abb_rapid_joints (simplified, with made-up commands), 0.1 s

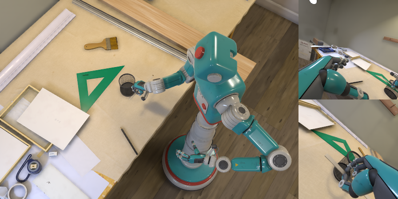R joints -5 13 -6 128 -27 -91 72, 296 -221 103, 29 -1 -96, 43 -89 14, 0, tips 11 23 72, 13 36 72, 4 29 43, -6 27 38, -14 27 35. L joints -67 58 36 139 -14 16 142, 227 152 236, 18 -95 -25, -98 -16 -11, 63, tips 10 8 81, 14 -69 82, 3 -70 83, -8 -70 80, -19 -69 68. Torso joints 465. Camera 527 479 1510, -18 -41 -90, -92 39 0
T_ROB_R: MoveAbsJ [-5.4,12.8,-6.3,127.5,-27.2,-90.8,72.5], v10, fine, tool0;
T_ROB_R: g_MoveTo 0.0;
T_ROB_R: Set_thumb [11.2,22.7,71.7];
T_ROB_R: Set_index [12.7,36.0,72.5];
T_ROB_R: Set_middle [4.1,28.5,43.1];
T_ROB_R: Set_ring [-6.1,27.0,38.3];
T_ROB_R: Set_little [-14.2,26.8,34.9];
T_ROB_L: MoveAbsJ [-66.6,58.2,36.1,138.9,-13.9,16.4,142.0], v10, fine, tool0;
T_ROB_L: g_MoveTo 63.4;
T_ROB_L: Set_thumb [10.0,7.6,81.3];
T_ROB_L: Set_index [13.9,-69.4,82.1];
T_ROB_L: Set_middle [2.6,-69.7,82.7];
T_ROB_L: Set_ring [-8.3,-70.2,80.2];
T_ROB_L: Set_little [-18.6,-68.6,67.6];
Set_torso [465.0];

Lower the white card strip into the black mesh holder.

T_ROB_R: MoveAbsJ [-2.8,10.9,-3.1,129.2,-30.3,-93.2,75.5], v200, fine, tool0;
T_ROB_R: Set_thumb [11.7,27.5,69.5];
T_ROB_R: Set_index [12.7,32.1,70.7];
T_ROB_R: Set_middle [4.0,28.5,43.6];
T_ROB_R: Set_ring [-6.2,27.0,38.1];
T_ROB_R: Set_little [-14.0,26.8,34.9];
